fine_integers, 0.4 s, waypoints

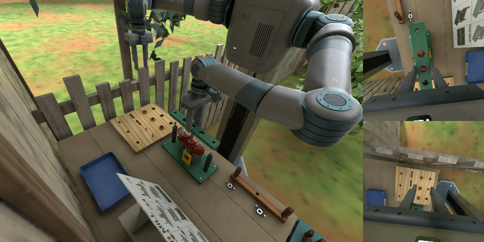R 449 -401 295, 0 0 -100, -100 -1 0, 45. L 475 34 199, 1 0 -100, 100 0 1, 44. Base. Camera 896 358 683, -55 -52 -66, -73 67 9
44868,-40097,29453,-22261,22123,11,4509,47520,3385,19895,22150,22209,54,4387,0,0,0

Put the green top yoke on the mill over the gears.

44934,-40109,29446,-22265,22125,-3,4509,47121,3487,15860,22164,22255,-9,3363,-7,-3,3
